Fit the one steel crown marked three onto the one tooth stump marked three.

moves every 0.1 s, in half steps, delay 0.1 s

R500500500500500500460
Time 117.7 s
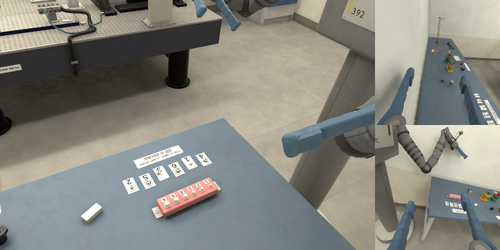C541 R528575444535536413422459452124e565593544 L537556286417541464462505592124e596597358

R495504489503502500460
R490510473506506499460
R480520449510510497500
R472528429516516494460
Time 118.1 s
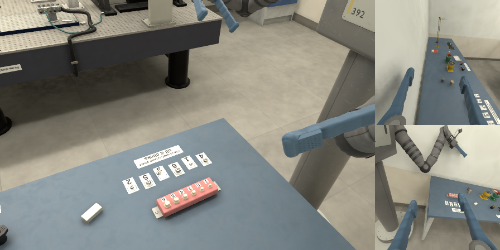C541 R527576442533538413421461453098e564592543 L537556286417541464462505592124e596597358

R463536413519520494460
R459540402522522493460e439504447
R456544396522524493460e436508435
R454546392525526493469e434508427
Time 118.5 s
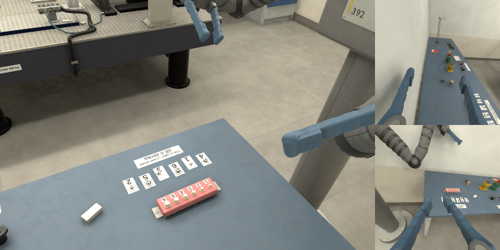C541 R521583426526547415415469457024e555592537 L537556286417541464462505592124e596597358

R454548392525526493500e436508421
R455550393525526493500e439508413
R455552393525526493500e444508406
R457552394523526494500e447506402
